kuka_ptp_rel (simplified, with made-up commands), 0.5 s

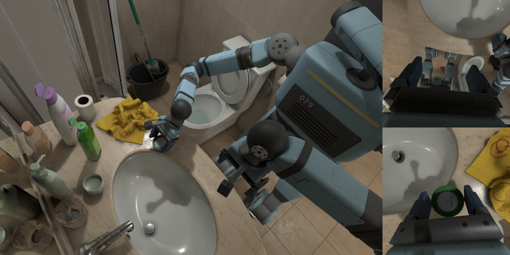R joints 35 42 -35 112 -142 89 -141, 613 -309 968, 50 2 -87, 3 -100 0, 71. L joints 107 14 -88 85 -74 97 -107, 579 -8 1232, 0 0 -100, 0 -100 0, 94. Torso joints 314. Camera 869 43 1755, -43 -36 -83, -79 60 15

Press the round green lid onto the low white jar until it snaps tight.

R: PTP_REL {A1 14.91, A2 -9.00, A3 -6.00, A4 -20.62, A5 -2.72, A6 0.34, A7 2.48}
R: GRIP(60.7)
L: PTP_REL {A1 0.02, A2 0.04, A3 0.00, A4 0.13, A5 -0.01, A6 -0.02, A7 0.11}
